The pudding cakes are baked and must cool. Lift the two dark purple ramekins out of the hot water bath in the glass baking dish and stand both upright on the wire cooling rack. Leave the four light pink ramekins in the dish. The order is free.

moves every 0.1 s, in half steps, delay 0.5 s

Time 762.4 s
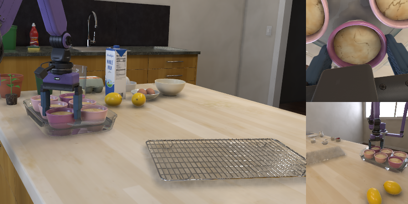C513 R434574505500600500598500479091e423458474

R530418483
R554438468
R575464456
R586484450
R588494449
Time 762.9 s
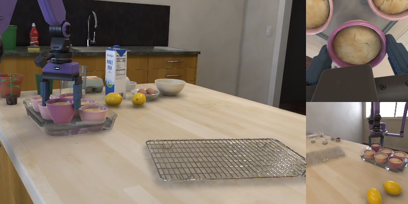C513 R435564505500600500598500479091e420454467

R587498447
R587498447
R589498446
R589498446e544516475
R587500447
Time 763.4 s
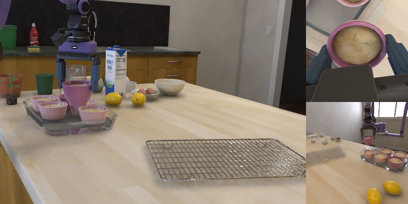C513 R451550496500600500598500479091e423450452

R585500448
R588498449
R590498448
R587498447
R587498447
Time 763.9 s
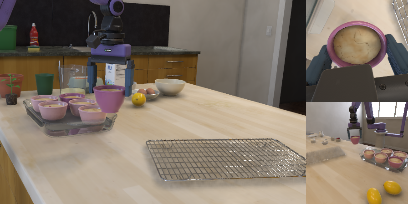C513 R476550481500600500598500479091e434453446

R588500449
R587500447
R587506447
R586514450
R579532454
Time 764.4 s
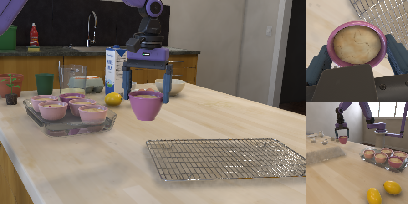C513 R501550466499600500598500479091e448460441

R569550460
R544560475
R522560490
R508546499
R500530500
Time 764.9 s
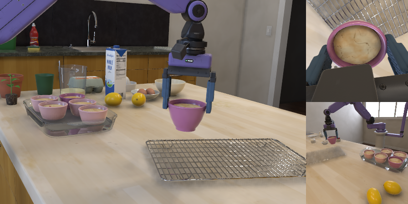C513 R525552451499600500598501479091e464472436

R498514501
hold
hold
hold
R501502502
